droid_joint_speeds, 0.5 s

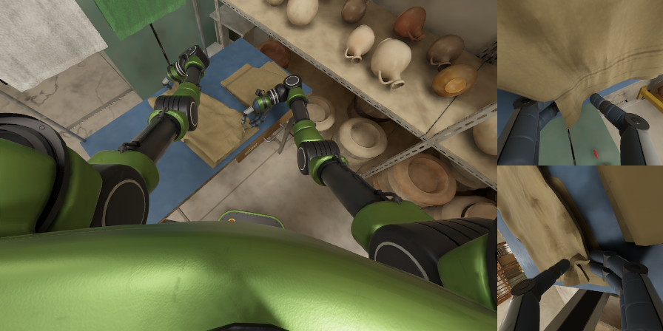R joints -14 38 46 76 -103 84, 564 89 831, -34 52 -79, 34 -71 -61, 29, tips 0 -23 146, 12 23 147, -12 22 147. L joints 9 49 32 -63 -90 -57, 710 479 828, 13 46 -88, -50 80 34, 27, tips 0 23 146, 12 -21 146, -12 -22 146. Torso joints 570. Base. Camera 90 10 1549, 35 6 -94, 16 -99 0

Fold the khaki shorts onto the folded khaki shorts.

[-0.01, -0.15, 0.39, -0.18, 0.06, 0.17, 0.77, 0.000, 0.000, 0.000, 0.000, 0.000, 0.000, 0.000, 0.000, 0.000, -0.01, -0.02, 0.08, 0.05, 0.05, -0.08, 0.76, 0.000, 0.000, 0.000, 0.000, -0.004, 0.000, 0.000, 0.000, 0.000, 0.000, 0.000, 0.000, 0.000]
